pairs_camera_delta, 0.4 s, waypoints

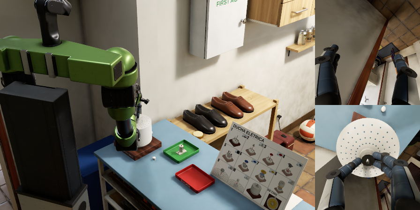R -119 66 2060, 2 87 49, -37 46 -81, 25, tips 0 -22 145, 12 20 146, -12 20 146. L -836 -44 2183, -20 56 81, -37 72 -59, 126, tips 0 75 145, 12 -74 147, -12 -74 147. Base. Camera 2129, -2 -87 -49

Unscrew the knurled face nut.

R: position x=+0 y=+0 z=+0 rotation rx=+1.0 ry=+45.2 rz=+25.6 grip=+7 thumb thumb_x=+0 thumb_y=-4 thumb_z=+0 index index_x=+0 index_y=+4 index_z=+0 middle middle_x=+0 middle_y=+4 middle_z=+0 | L: position x=+0 y=+0 z=+1 rotation rx=+0.0 ry=+0.0 rz=+0.1 | base forward=+0 left=+0 turn_left=+0.0
